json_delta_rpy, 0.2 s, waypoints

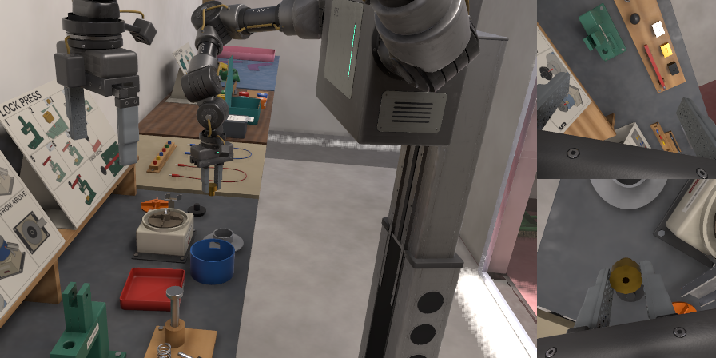R 371 -282 129, 0 0 -100, 84 54 0, 29. L 532 341 468, 0 0 -100, -64 77 0, 110. Base. Camera 410 965 685, -14 -91 -39, -99 13 7

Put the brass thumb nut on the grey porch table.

{"right": {"position": {"x": -7.6, "y": -7.6, "z": -53.0}, "rotation": {"roll": 0.0, "pitch": 0.0, "yaw": -1.0}, "grip": 0.21}, "left": {"position": {"x": 0.3, "y": -0.3, "z": -0.2}}, "base": {"forward": -0.1, "left": 0.0, "turn_left": 0.0}}
